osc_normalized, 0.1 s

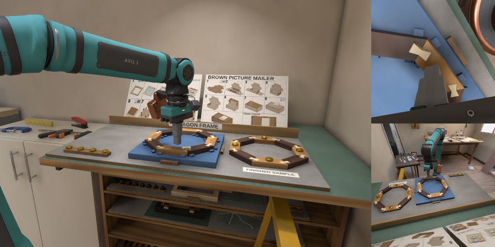R 505 -117 81, 0 1 -100, -98 20 0, 0. Base. Camera -138 -460 338, 87 42 -26, 44 -90 1

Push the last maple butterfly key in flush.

[0.007, -0.042, -0.006, 0.000, 0.000, 0.000, 1.00, 0.000, 0.000, 0.000]
